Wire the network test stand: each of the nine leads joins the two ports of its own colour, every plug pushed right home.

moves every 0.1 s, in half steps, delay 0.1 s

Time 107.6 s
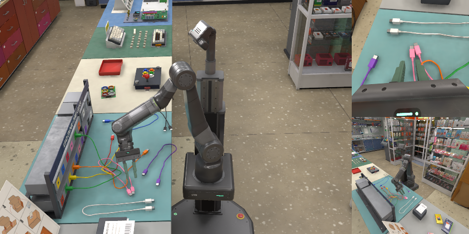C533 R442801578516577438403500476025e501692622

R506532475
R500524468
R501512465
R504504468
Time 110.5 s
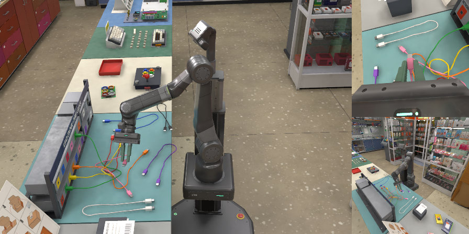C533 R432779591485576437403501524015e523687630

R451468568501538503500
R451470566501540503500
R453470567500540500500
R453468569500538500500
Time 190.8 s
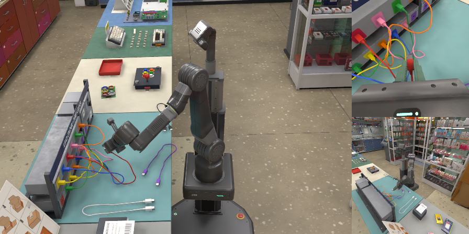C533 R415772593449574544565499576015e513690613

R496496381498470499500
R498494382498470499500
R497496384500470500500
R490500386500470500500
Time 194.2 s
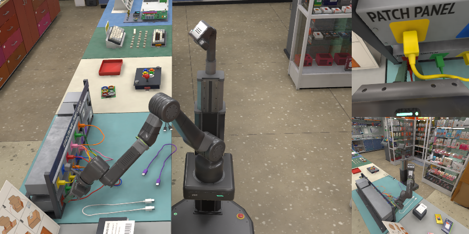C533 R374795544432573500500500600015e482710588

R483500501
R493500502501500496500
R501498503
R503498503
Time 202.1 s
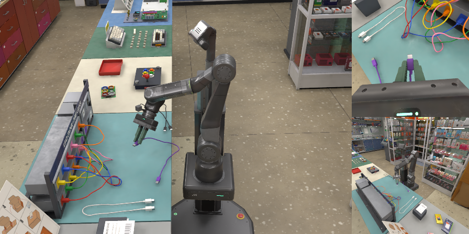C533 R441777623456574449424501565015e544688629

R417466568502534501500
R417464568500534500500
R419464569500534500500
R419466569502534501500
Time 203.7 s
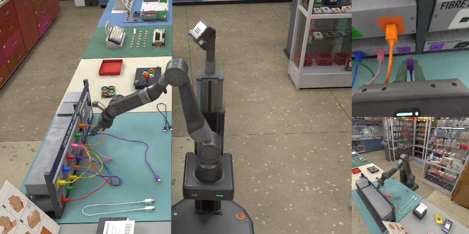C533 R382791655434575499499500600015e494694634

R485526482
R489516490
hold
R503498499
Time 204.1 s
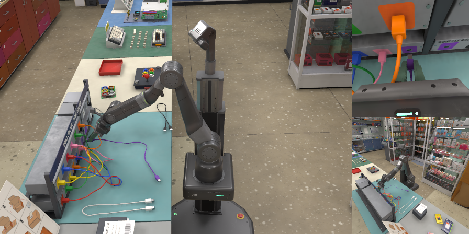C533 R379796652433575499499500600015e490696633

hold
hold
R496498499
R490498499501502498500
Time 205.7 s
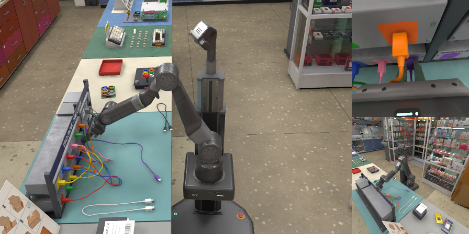C533 R373796652433574499499500600015e485698633

R504500499
hold
hold
R503500499499500497513
hold
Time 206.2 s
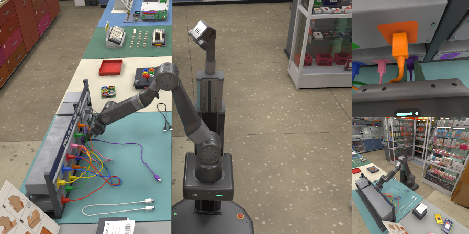C533 R373796652433574499499500600015e486698633

hold
hold
R503498499501500496500
hold
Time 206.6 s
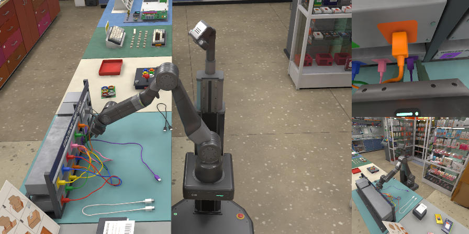C533 R373796652433574499499500600028e486698633

hold
hold
R509484499
R519468500
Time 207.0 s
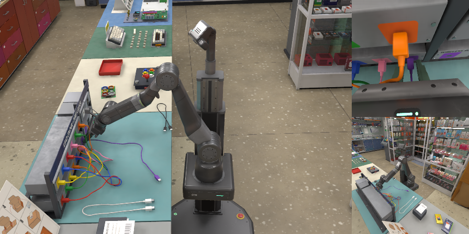C533 R374795652434575500499500600028e487697633

R529452501499490497500
R535444501499478496500
R545432496501462496500
R558426489501452496500
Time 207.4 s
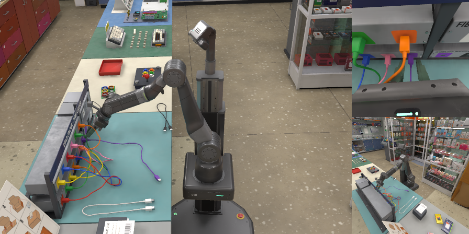C533 R381784652436576490484499599028e497693635

R576434474499444496500
R589454457502440494500
R599482441502436494500
R600506431502436494500
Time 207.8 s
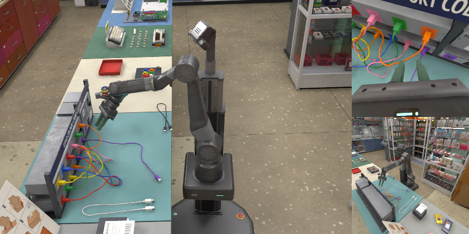C533 R399774644448578466445499583028e510689635

R597520428504436495500
R597526428504436495500
R597526428506436496500
R597524428506436496500
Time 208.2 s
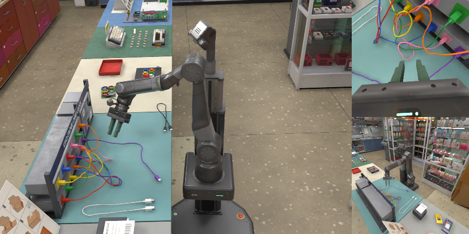C533 R418778629470581449413499550028e516688634

R597524428506438496500
R597524428506438496500
R597524428505438497500
R595524432506438500500
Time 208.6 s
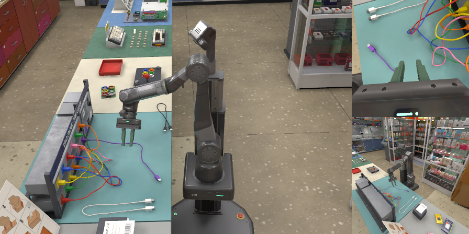C533 R438783614496583445400500507028e521688631

R593524433506438500500
R591522433506440500500
R586522435504444499500
R580522442504450501500
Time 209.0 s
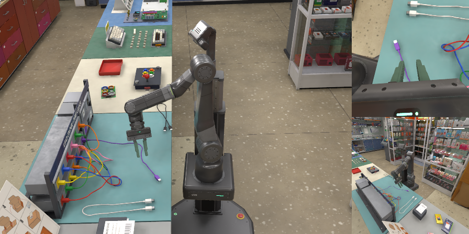C533 R457788600519586452407500463028e525687630

R558522458504462501500
R536520472502478501500
R515514486500490500500
R506504496
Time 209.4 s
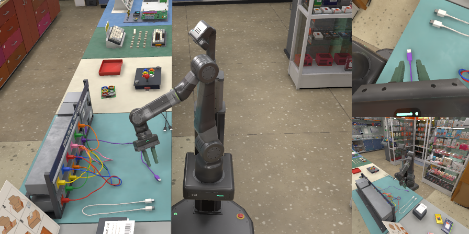C533 R466792593527587458416500446028e526687629

hold
hold
hold
R506516494
R512536489500502500500
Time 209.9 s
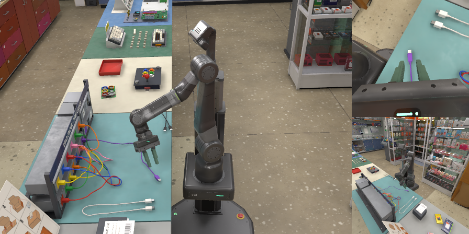C533 R466793593527587458416500446028e525687629

R516550484
R514554481498502499500
R514548481
R511538485
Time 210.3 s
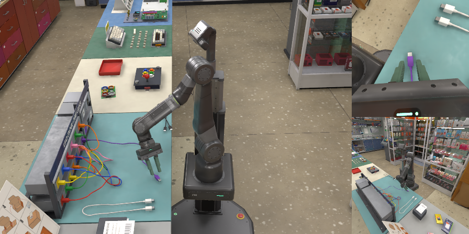C533 R469804590527586457415500447028e519688626

R507522492
hold
hold
hold
hold
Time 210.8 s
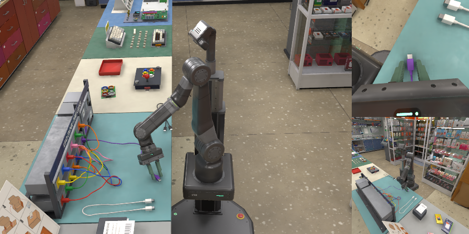C533 R470807589527586457415500447028e517688625

R503498499500500500472
hold
hold
R500500500
hold
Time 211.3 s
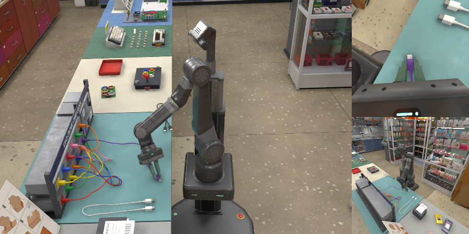C533 R470807588527586457415500447015e517688625

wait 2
R498482506
R493462515500502500500
R486436525500516500500
R476418534500532500500
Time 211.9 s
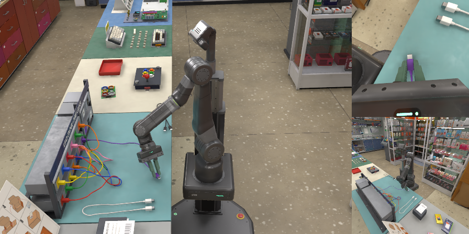C533 R468802591526586456414500449015e523687628

R465418550502544501500
R450430564502550501500
R434454573500552500500
R424476579500552500500
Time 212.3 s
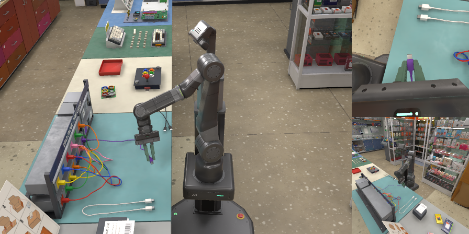C533 R459786602510586451402500479015e534687631

R419490583501552498500
R416496584502554501500
R416500584502554501500
R419500583502554501500
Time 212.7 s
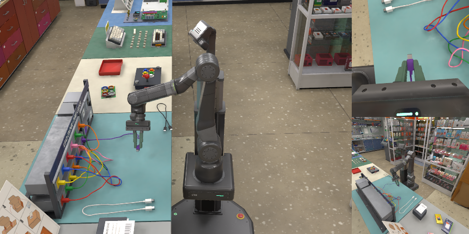C533 R442783620491586450402500518015e526687632

R416498584502554501500
R416498586502554501500
R416500586502554501500
R416500584502556501500
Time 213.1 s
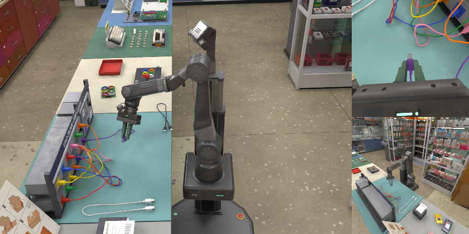C533 R424783639473587458416501554015e516688635

R414498584501556503500
R414498584501554503500
R416498584502554501500
R416500584502554501500
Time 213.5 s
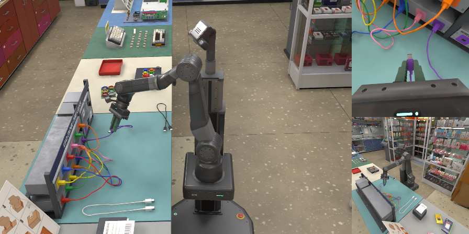C533 R406782657459587472444501583015e506691639

R414506579502554501500
R414516573502554501500
R420540552501552503500
R432558529501546503500
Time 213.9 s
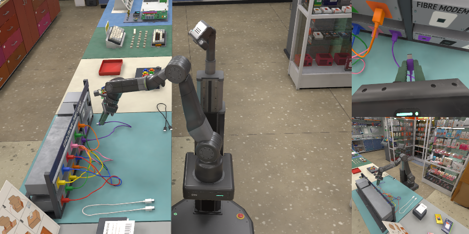C533 R389784674452587490480500598015e492696642

R449558509502530501500
R467546498502514501500
R485526495
hold
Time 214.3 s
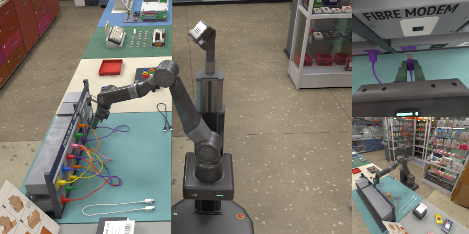C533 R379795677450587500499500600015e483700643

hold
hold
R501500496
hold
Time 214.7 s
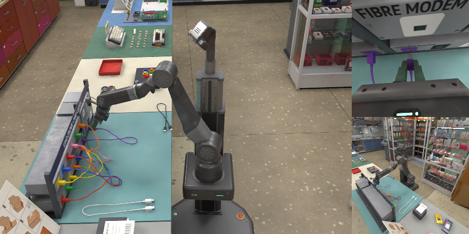C533 R379796677450587500499500600015e483700643

R504500495
hold
hold
R501498498
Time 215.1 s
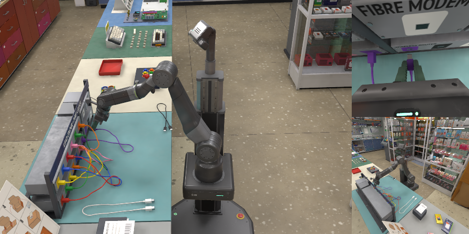C533 R379796676450587500499500600015e483700643

hold
R498498499
R492498499
R487498500
R486498498
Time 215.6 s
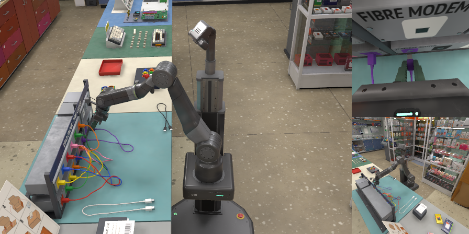C533 R377796676450587500499500600015e481701643

R486496498500500500500
R486496498
R484500499
R478500497499500502500
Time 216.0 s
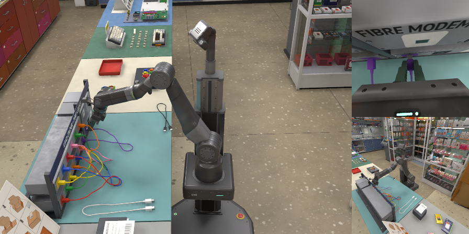C533 R374796676451587500499500600015e479702643

R476504496498500506500
R474508496499500508500
R476508496
R480502498501500503500
